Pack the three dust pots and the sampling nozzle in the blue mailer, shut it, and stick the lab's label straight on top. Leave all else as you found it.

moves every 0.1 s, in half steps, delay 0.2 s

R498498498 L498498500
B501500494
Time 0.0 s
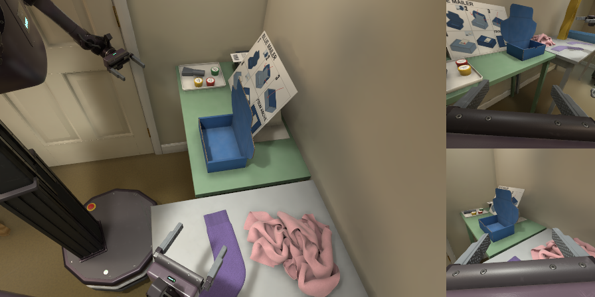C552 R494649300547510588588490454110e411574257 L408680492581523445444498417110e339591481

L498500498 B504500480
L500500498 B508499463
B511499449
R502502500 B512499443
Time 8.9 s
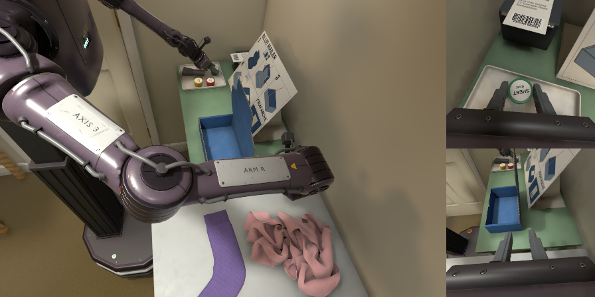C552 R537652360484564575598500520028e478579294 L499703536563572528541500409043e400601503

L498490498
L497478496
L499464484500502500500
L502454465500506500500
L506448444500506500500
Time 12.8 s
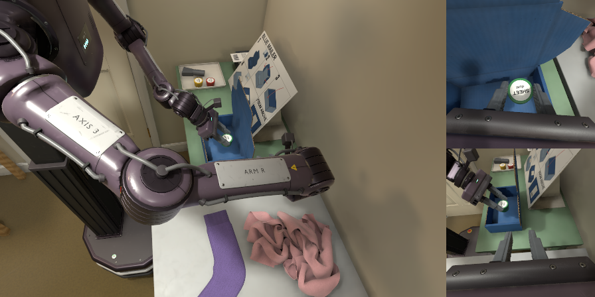C552 R537652359484564575598500520028e478579294 L513681401569572497495500400043e420623471

L502510500
L508524499
L516542499
L522556498500502500500
L522562500
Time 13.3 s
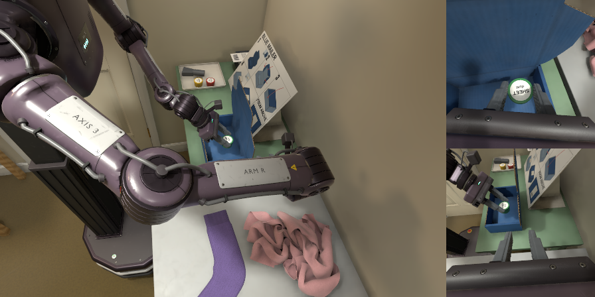C552 R537652359484564575598500520028e478579294 L514685400569572497495500400043e421624468

L522558498
L516546499498502498500
L510532500
L504520501500500500500
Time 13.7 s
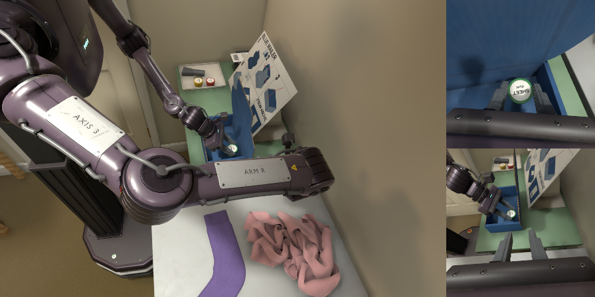C552 R537652359484564575598500520028e478579294 L520699400569572496494500400043e424625461

L502510502500500500510
L500504502500500500509
hold
hold
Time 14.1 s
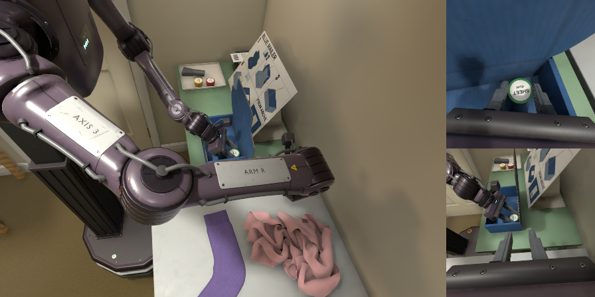C552 R537652359484564575598500520028e478579294 L522703400570572495494500400043e425626459

hold
hold
hold
hold
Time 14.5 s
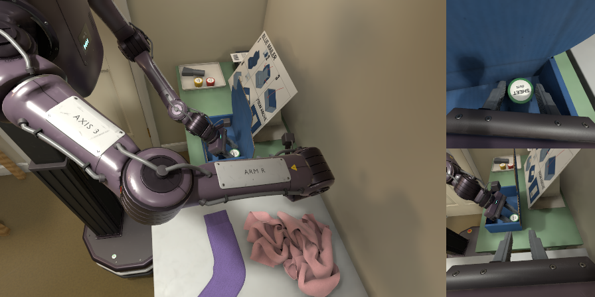C552 R537652359484564575598500520028e478579294 L522703400569572496494500400052e425626459

L494488501
L488474502
L480458504e484500523
L473444507e479498530
L466440523500498500500
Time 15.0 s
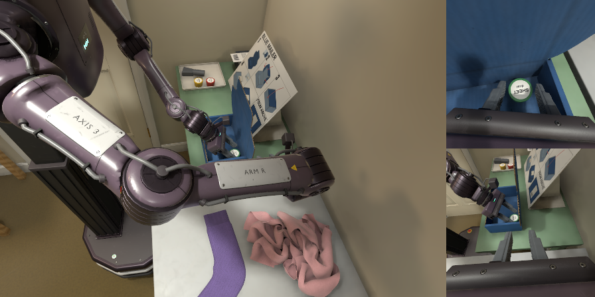C552 R537652359484564575598500520028e478579294 L519698400569572496494500400052e423626463

L465444541500494500500
L461458564500492500500
L461470585500490500500
L459482597500488500500
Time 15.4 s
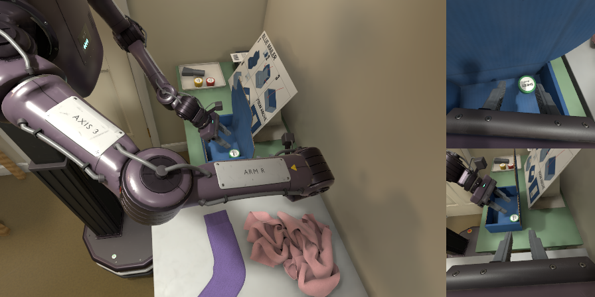C552 R537652359484564575598500520028e478579294 L512686409569572498497500400052e416623474

L458490601500486500503
L459494605500486500500e450466558
L459496605500488500500e449462554
L456498604500488500500
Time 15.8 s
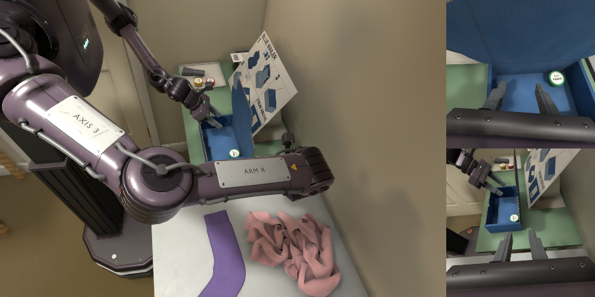C552 R537652360484564575598500521028e478579294 L503684431569572505507500400052e406615489

L456500604500486500500
L458502603500486500500
L458504603500488500500
L458508603502488500500
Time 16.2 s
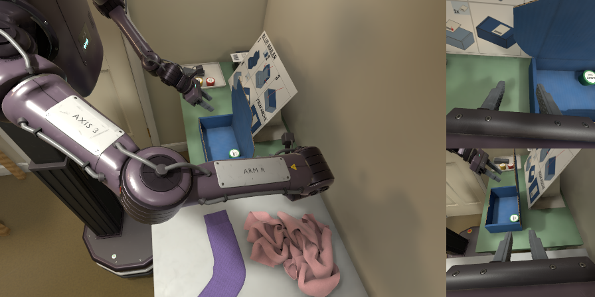C552 R537652360484564575598500520028e478579294 L494684454568573511517499401055e396604501

L458508603502486500500
L456510604500486500500
L456512602500488502500
L458516601500488502500
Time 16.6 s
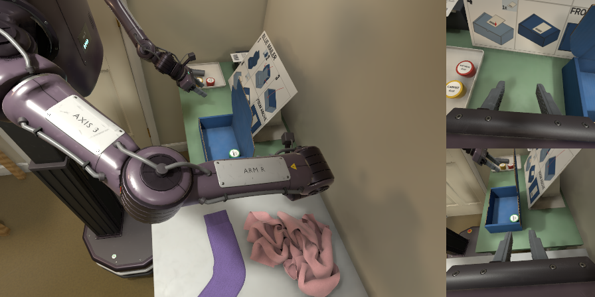C552 R537652360484564575598500520028e478579294 L484686477566573518527500404055e391590509

L458518600500486500500
L460520591500488500500
L466520580500490500500
L474516558502492500500
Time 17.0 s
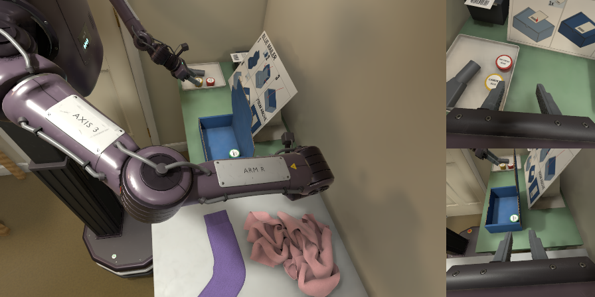C552 R537652360484564575598500520028e478579294 L475690499564573524535499406055e389581513

L482510536502494500500
L491504516
L497500505
hold
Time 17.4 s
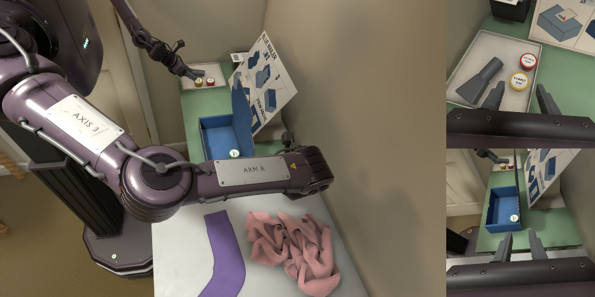C552 R537652360484564575598500520028e478579294 L472693509563573527540500408055e389580513

hold
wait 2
L499498496
L499498494
hold
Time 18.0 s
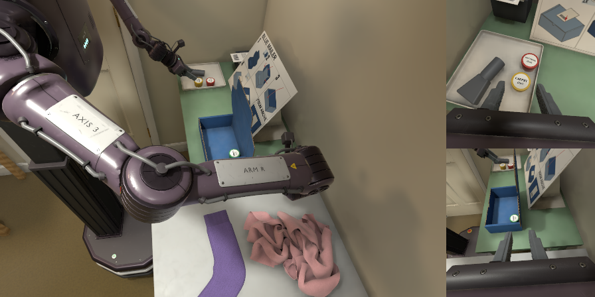C552 R537652360484564575598500520028e478579294 L472693509563573527540500408055e389580513

hold
hold
L502508502
L509516504
L518526507
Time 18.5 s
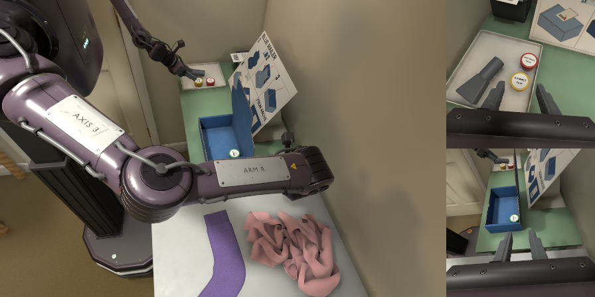C552 R537652360484564575598500520028e478579294 L472693508563573527540500408055e389581513

L522532510
L520530508
L518522507
L511516506
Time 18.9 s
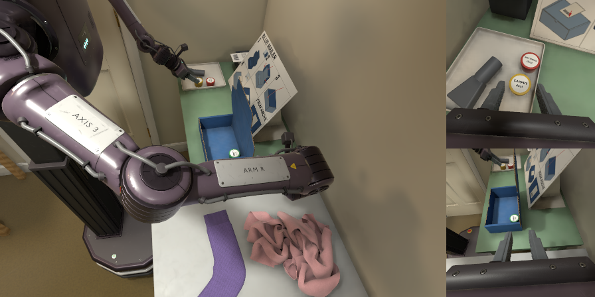C552 R537652360484564575598500520028e478579294 L476700510563573527540500408055e390588510

L507510505
L502504500
L500500498
hold
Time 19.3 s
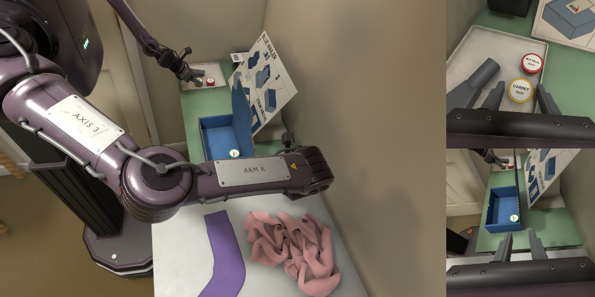C552 R537652360484564575598500520028e478579294 L479703512563573527540500408055e391592508

L498498498500500502475
hold
L500498500
hold
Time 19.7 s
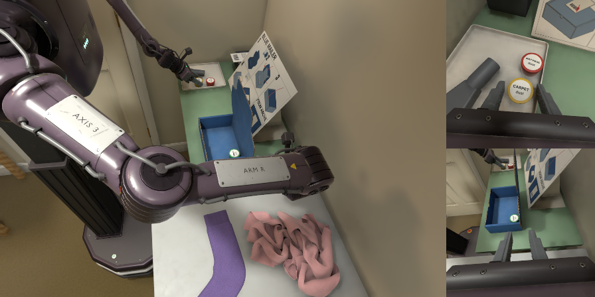C552 R537652360484564575598500520028e478579294 L479703511562573527540500408055e391592509

hold
hold
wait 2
L498490498
L497480494
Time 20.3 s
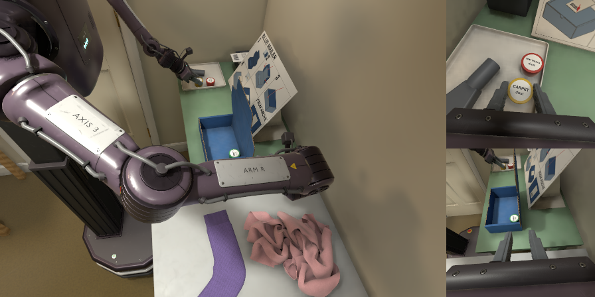C552 R537652360484564575598500520028e478579294 L479703512562573527540500408043e391592509

L497470484
L494462471500502498500
L495456450500506500500
L497458429500508500500
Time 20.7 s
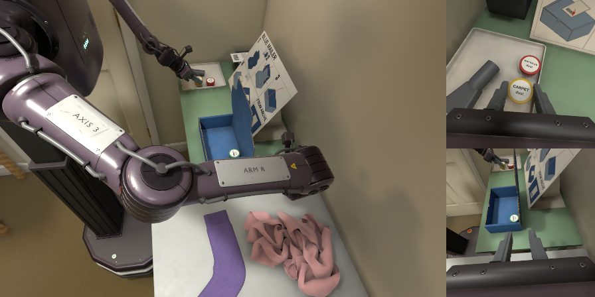C552 R537652360484564575598500520028e478579294 L479698509563573527539500408043e390587511

L502462414500510500500
L505466406500510500500
L510470400500510498500
L516474399500512500500
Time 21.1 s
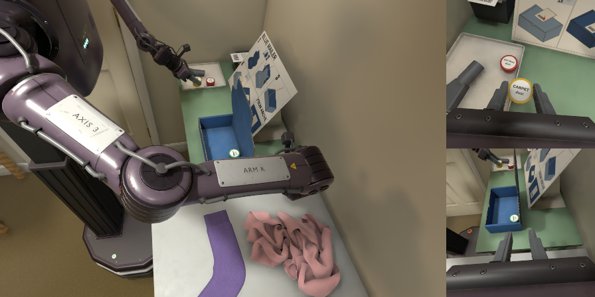C552 R537652360484564575598500520028e478579294 L479690493564573523533500406043e390585512

L520476401500512500500
L524478400500510500500
L526482400500510498500
L528484401500512498500
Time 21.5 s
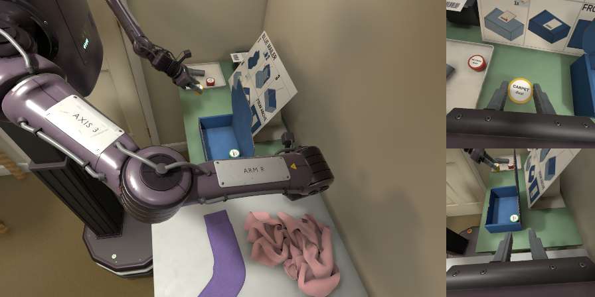C552 R537652360484564575598500520028e478579294 L483684471566574517525500403043e391594507

L533486402500512500500
L535488404500510500500
L537490406498510500500
L540492407498510500500
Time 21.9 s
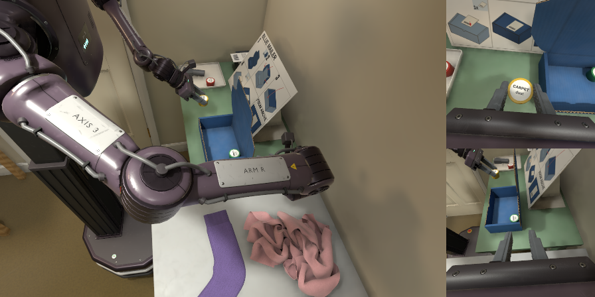C552 R537652360484564575598500520028e478579294 L490681449567573512517500401043e396607498

L546496408500510500500
L549500412500512500500
L546502422500510500500
L541504437500508498500
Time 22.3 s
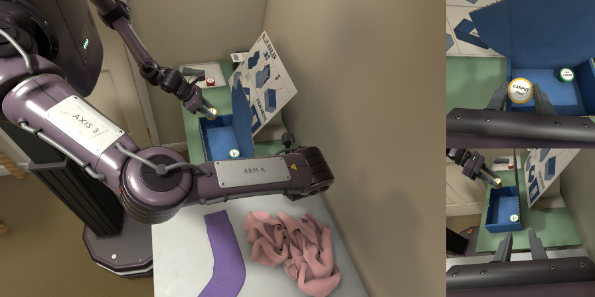C552 R537652360484564575598500520028e478579294 L500680428568573506509500400043e407617486

L530504456500506498500
L520502474498504500500
L508500488
L500500498500502500500
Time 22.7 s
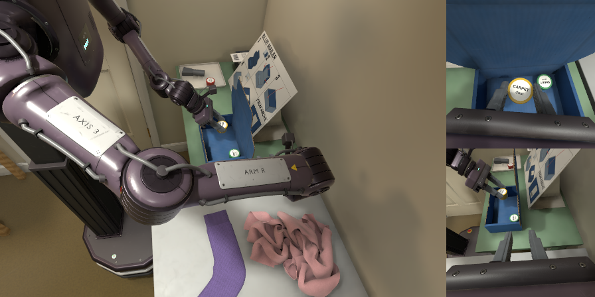C552 R537652359484564575598500520028e478579294 L509681415568573503504500400043e414621479

hold
L498498502
L498500502
L502510502e498506488
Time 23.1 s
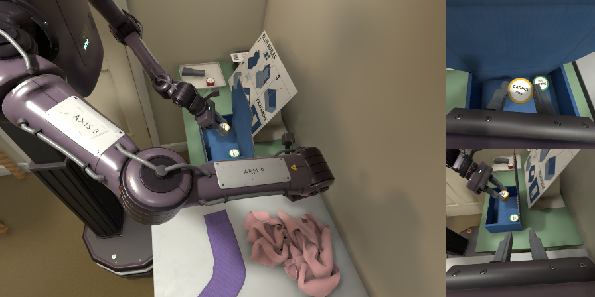C552 R537652359484564575598500520028e478579294 L510681414568573502502500400043e414621478

L508524500
L516542501
L523556504
L523562504
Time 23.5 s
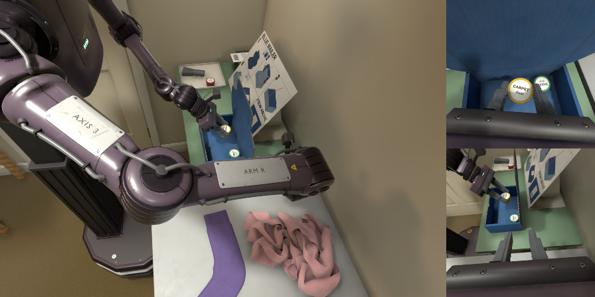C552 R537652359484564575598500520028e478579294 L512687415568573502502500400043e414623475

L521558502
L517546503
L511532502
L506520501
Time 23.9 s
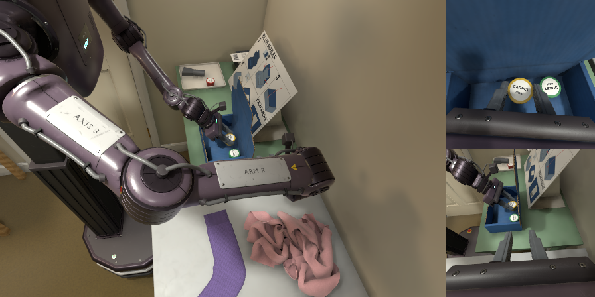C552 R537652359484564575598500520028e478579294 L518700415568573502503500400043e418625469

L502510502500498498510
L500504502500498498509
L500500500500500500500
L498498502
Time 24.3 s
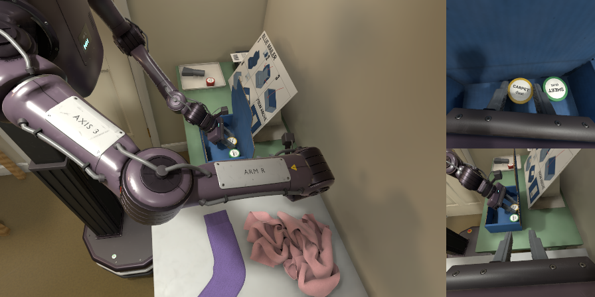C552 R537652359484564575598500520028e478579294 L519703415568573502503500400043e419625467

hold
hold
hold
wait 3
L497500505
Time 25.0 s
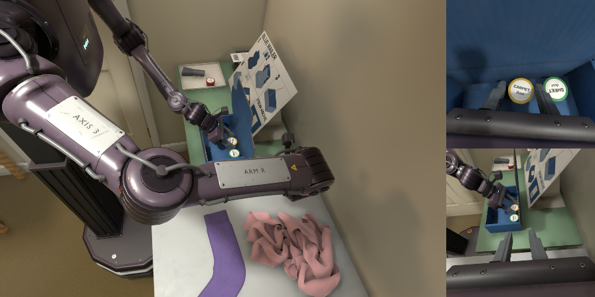C552 R537652359484564575598500520028e478579294 L519703415568573502503500400052e419625467

hold
L498498502
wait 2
L494488501
L488474500
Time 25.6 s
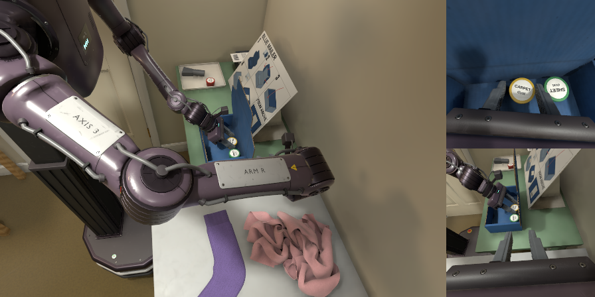C552 R537652359484564575598500520028e478579294 L519703416568573502503500400052e419625467

L480458502
L474446505500498500500e480496524
L472444515500494500500
L473446528500488500503
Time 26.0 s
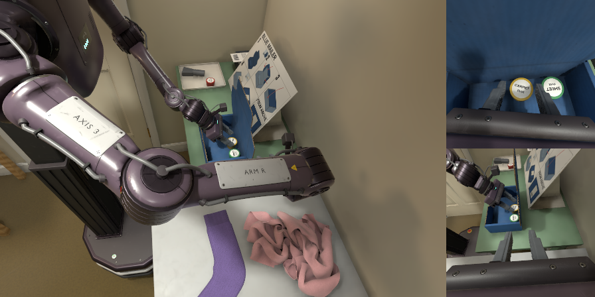C552 R537652359484564575598500520028e478579294 L516696416568573502503500400052e416624472

L478456547500478500500
L481470563500470500504
L483482574502466498500
L483488581502464498506
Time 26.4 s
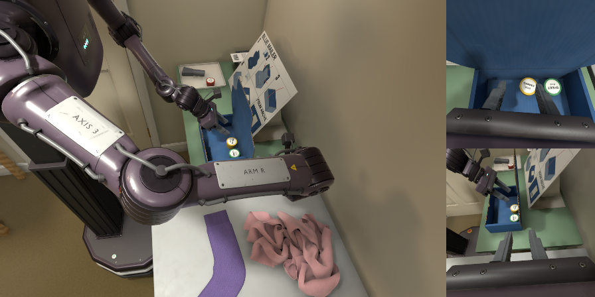C552 R537652359484564575598500520028e478579294 L511686424567573511516500401052e412622478

L483490583500462500500
L483494583500462500500e493498505
L481496583502464500500e496498503
L479500581502464500504
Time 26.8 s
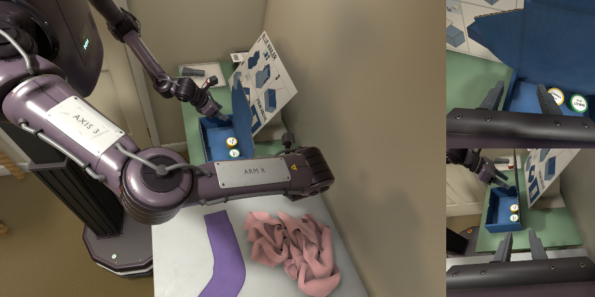C552 R537652360484564575598500520028e478579294 L508683441562573529543500410058e411620481

L481500581502462500500
L481502583502462500500
L481504581500464500500
L480506579500462500500
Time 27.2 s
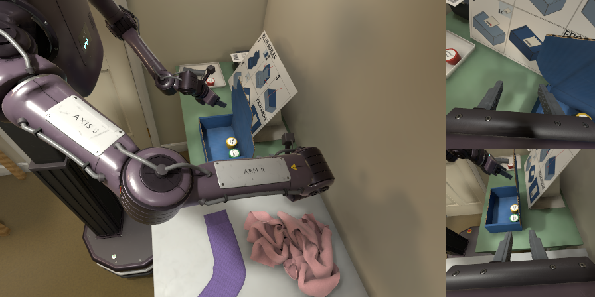C552 R537652359484564575598500520028e478579294 L504684459551573546566500425062e410619483

L478506579502462500500
L478508579502464500500
L478510577500464500500e498508488
L478512575500464500500e501512482
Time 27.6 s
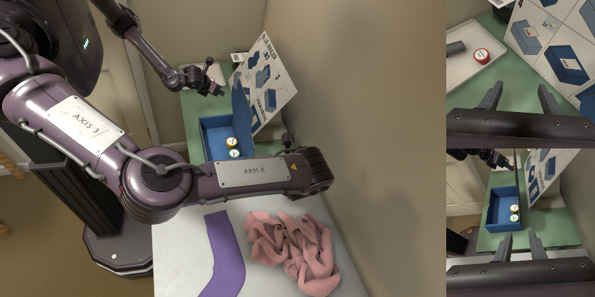C552 R537652360484564575598500520028e478579294 L500685477537572559585500447062e410619484

L479516575502464500500
L479518573502464500500
L480518567500466498500
L482518558500470498500
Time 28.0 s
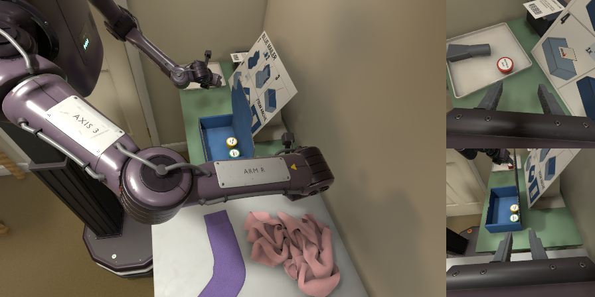C552 R537652360484564575598500520028e478579294 L495689494519572567596500473062e410621481

L487514541500478500500
L490508524500486500500
L494502511
hold
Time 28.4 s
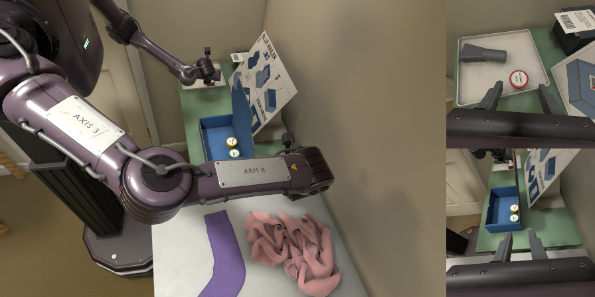C552 R537652360484564575598500520028e478579294 L492693506505572569600500493062e411622478

L498498500
hold
L498500502
L499508506
L500516510
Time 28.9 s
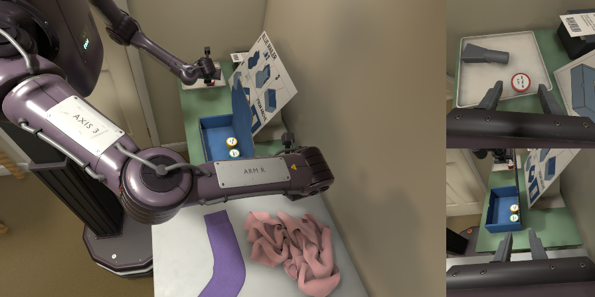C552 R537652360484564575598500520028e478579294 L492693506504572569600500494062e411622478

L499524516
L500532522
L500532522500500500500
L498524521
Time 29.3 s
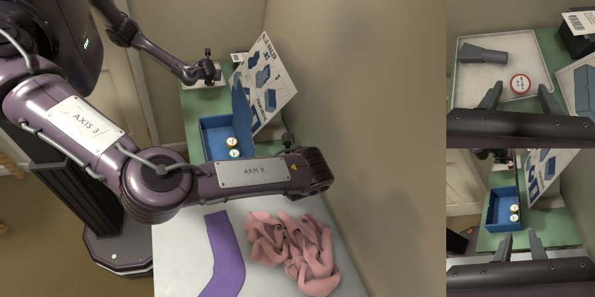C552 R537652360484564575598500520028e478579294 L492698510504572569600500494062e412624474

L499516514
L498510511
L499504504
hold
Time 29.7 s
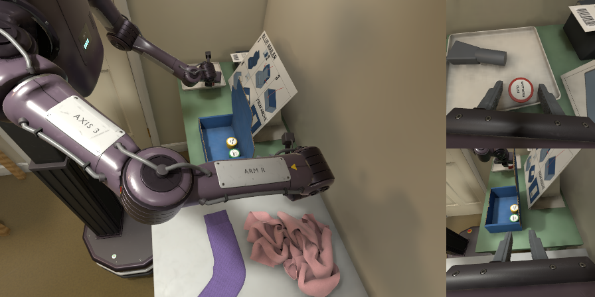C552 R537652360484564575598500520028e478579294 L493703514504572569600500494062e413624473

L498498500
L498498500500500500468
hold
hold
hold
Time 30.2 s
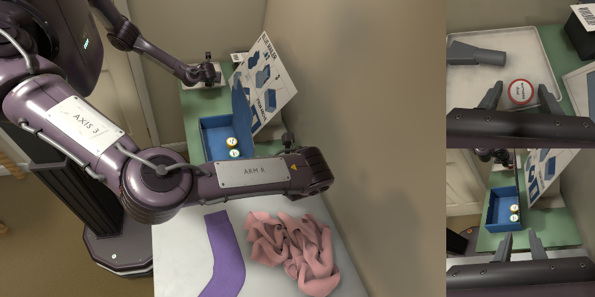C552 R537652360484564575598500520028e478579294 L493703514504572569600500494062e413625472

hold
hold
hold
hold
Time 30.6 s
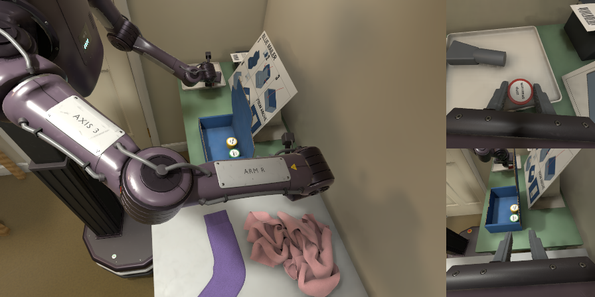C552 R537652360484564575598500520028e478579294 L493703514504572569600500494043e413625472

L498490500
L499478496
L501466484500506500500
L502456469502512500500
L508452448502520500500e488492521
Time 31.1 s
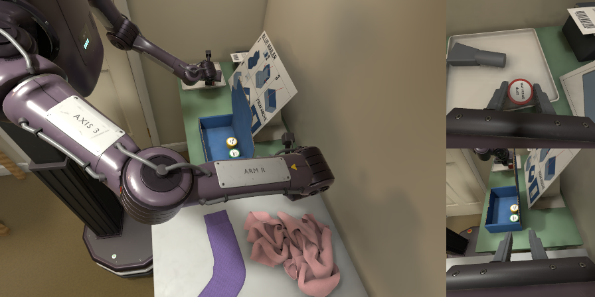C552 R537652360484564575598500520028e478579294 L493699512505572569600500492043e411624475

L513452426500528500500e492490520
L516458410500532500500
L516466401500536500500
L517470397500536500500
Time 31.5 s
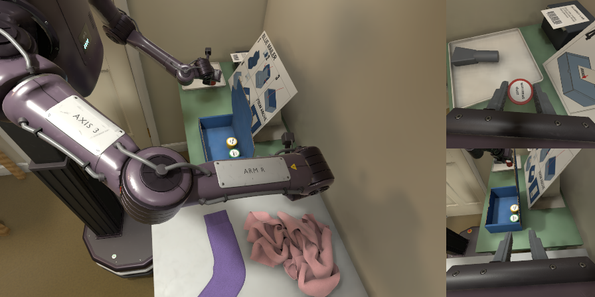C552 R537652360484564575598500520028e478579294 L496689497519572567596500472043e409621481

L517472393500536500500
L517476393500536500500e532496498
L517480393500536500500e530500488
L516482389500538500500e532502484
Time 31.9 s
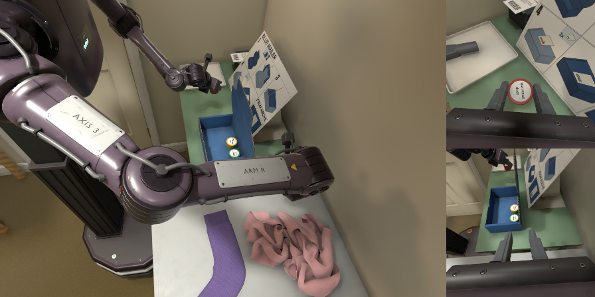C552 R537652360484564575598500520028e478579294 L500683473537572559585500447043e414618484

L516484389500538500500
L516490389500536500500
L516494389500536500500
L511500398498534500500
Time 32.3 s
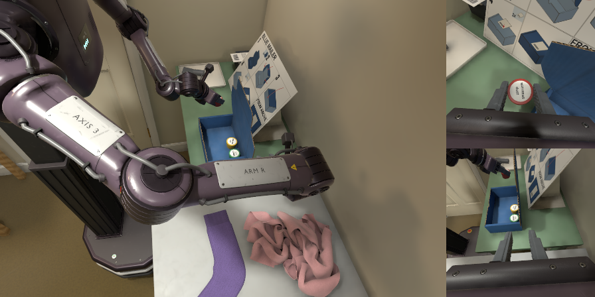C552 R537652360484564575598500520028e478579294 L504680449552572546566501425043e422618480

L510504413498530500500
L506504436498522498500
L502504459500514498500
L499502482500506500500
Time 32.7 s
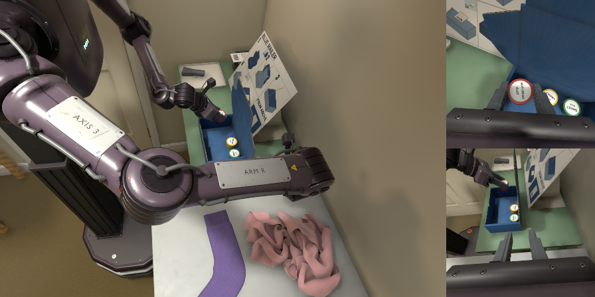C552 R537652359484564575598500520028e478579294 L507681429561572533548500412043e424621474

hold
hold
hold
hold
L503510504
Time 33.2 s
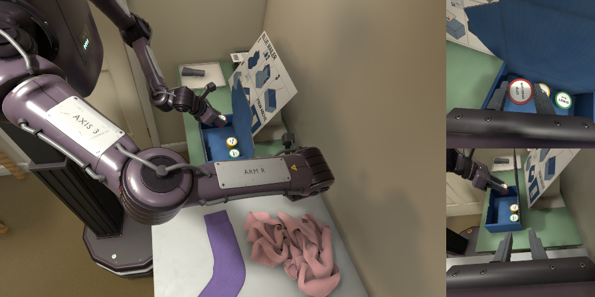C552 R537652359484564575598500520028e478579294 L507682427562572532545500411043e424621473

L507526505
L514542508
L521554512
L521562512498502500500
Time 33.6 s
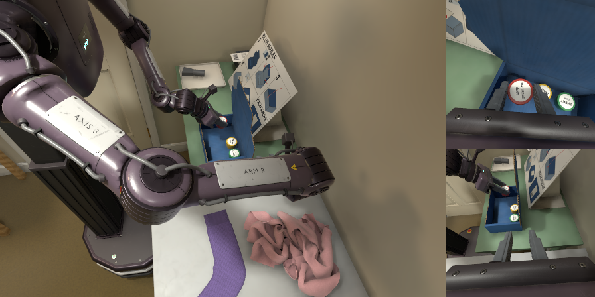C552 R537652359484564575598500520028e478579294 L509687428562572532546501411043e422623471

L519558513e487514472
L514546510
L510534508
L505522507
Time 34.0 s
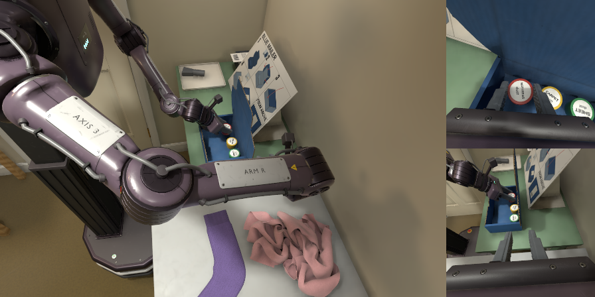C552 R537652359484564575598500520028e478579294 L514700430562572531545500411043e420625465

L503510504500500498510
L500502502500500498509
hold
hold
